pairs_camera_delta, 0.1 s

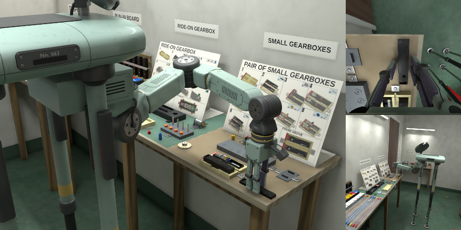R 259 207 1099, 1 93 37, -76 25 -60, 35. Base. Camera 628, -1 -93 -37

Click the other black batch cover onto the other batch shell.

position x=+0 y=+2 z=+1 rotation rx=-0.1 ry=+0.0 rz=+0.0 | base forward=+0 left=+0 turn_left=+0.0
